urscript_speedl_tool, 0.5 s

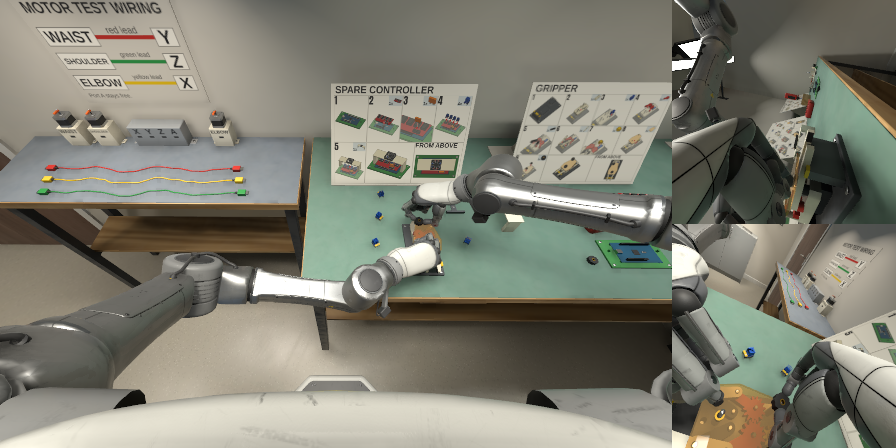R 228 616 441, -3 100 0, -90 -2 43, 8, tips 17 34 122, 18 69 123, 7 47 70, -11 45 62. L 224 615 357, 32 59 74, -88 48 0, 0, tips 22 -48 87, 19 -52 135, 7 -47 80, -11 -43 71. Base. Head 0 55. Camera 1532, 0 82 57, 100 0 0

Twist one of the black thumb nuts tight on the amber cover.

speedl(in_tool([0.001, -0.003, -0.001, 0.00, -0.09, 1.81]), a=5) # right
rq_move(255) # right
set_thumb([0.000, 0.000, 0.000]) # right
set_index([0.000, 0.000, 0.000]) # right
set_middle([0.000, 0.002, -0.003]) # right
set_ring([0.000, 0.000, 0.000]) # right
speedl(in_tool([0.000, 0.000, 0.000, 0.00, 0.00, 0.00]), a=5) # left
rq_move(255) # left
set_thumb([0.000, 0.000, 0.000]) # left
set_index([0.000, 0.000, 0.000]) # left
set_middle([0.000, 0.000, 0.000]) # left
set_ring([0.000, 0.000, 0.000]) # left
set_base([0.000, 0.000, 0.000])
set_head([0.00, 0.00])
